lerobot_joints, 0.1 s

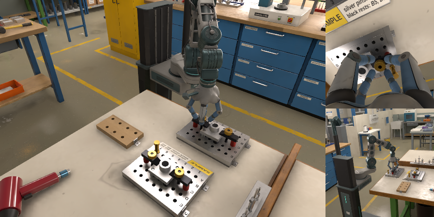R joints 28 15 0 129 0 51 -162, 414 -267 96, 0 0 -100, -49 87 0, 42, tips 0 -30 157, 30 0 157, 0 30 157, -30 0 157. Torso joints 582. Base. Camera 838 -917 703, -57 56 -60, 70 72 0
{"j1.pos": 27.8, "j2.pos": 14.8, "j3.pos": -0.4, "j4.pos": 128.9, "j5.pos": -0.2, "j6.pos": 51.5, "j7.pos": -161.7, "grip.pos": 26, "thumb_x.pos": 0.0, "thumb_y.pos": -30.3, "thumb_z.pos": 157.0, "index_x.pos": 29.9, "index_y.pos": 0.0, "index_z.pos": 157.0, "middle_x.pos": 0.0, "middle_y.pos": 30.3, "middle_z.pos": 157.3, "ring_x.pos": -30.3, "ring_y.pos": 0.0, "ring_z.pos": 157.4, "t1.pos": 582.1, "forward.pos": 0.0, "left.pos": 0.0, "turn_left.pos": 0.0}

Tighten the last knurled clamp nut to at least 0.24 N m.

{"j1.pos": 27.5, "j2.pos": 15.4, "j3.pos": -0.3, "j4.pos": 128.9, "j5.pos": -0.2, "j6.pos": 51.5, "j7.pos": -159.5, "grip.pos": 20, "thumb_x.pos": 0.0, "thumb_y.pos": -26.4, "thumb_z.pos": 157.0, "index_x.pos": 25.9, "index_y.pos": 0.0, "index_z.pos": 157.0, "middle_x.pos": 0.0, "middle_y.pos": 25.3, "middle_z.pos": 157.3, "ring_x.pos": -25.3, "ring_y.pos": 0.0, "ring_z.pos": 157.4, "t1.pos": 582.1, "forward.pos": -0.1, "left.pos": 0.0, "turn_left.pos": 0.0}
